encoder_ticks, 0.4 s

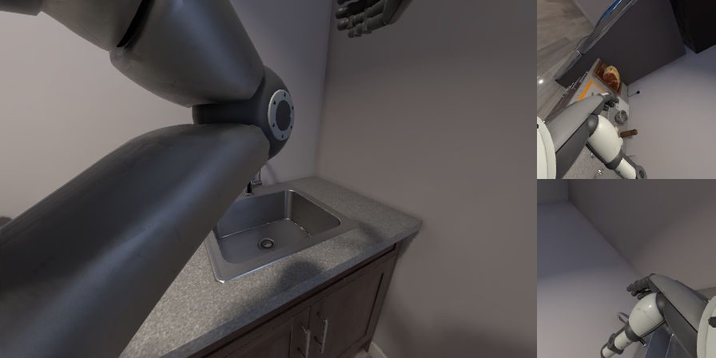R joints 133 26 -51 120 -137 84 -32, 550 44 526, 46 89 -1, 89 -45 9, 81, tips 13 -10 103, 18 89 104, 3 90 105, -11 90 102, -24 88 86. L joints 138 -17 10 133 73 84 -133, 243 391 510, 66 75 0, 68 -60 42, 81, tips 13 31 89, 18 -110 90, 3 -111 91, -11 -111 88, -25 -104 72. Torso joints 169. Camera 279 28 394, 90 28 -34, 30 -95 0
3556,2349,1463,3415,487,3005,1683,81,13,-10,103,18,89,104,3,90,105,-11,90,102,-24,88,86,3623,1860,2158,3563,2883,3009,530,81,13,31,89,18,-110,90,3,-111,91,-11,-111,88,-25,-104,72,169

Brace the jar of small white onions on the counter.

3547,2349,1465,3413,486,3004,1678,81,13,-10,103,18,89,104,3,90,105,-11,90,102,-24,88,86,3620,1836,2172,3563,2872,2987,542,81,13,31,89,18,-110,90,3,-111,91,-11,-111,87,-26,-105,69,169
